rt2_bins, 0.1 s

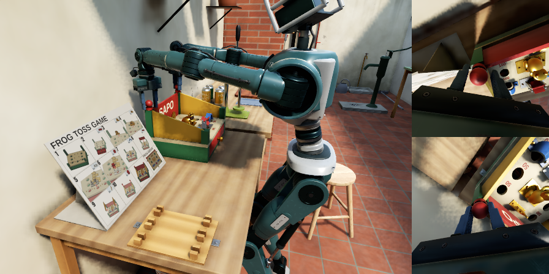R 638 -258 242, 1 0 -100, -82 57 -1, 32. L 619 74 233, -3 1 -100, -53 -85 1, 46. Base. Camera 44 1018 563, 29 -87 -40, -95 -32 1

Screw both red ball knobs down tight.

0 128 128 128 128 128 128 255 128 128 128 127 129 165 148 128 128 128
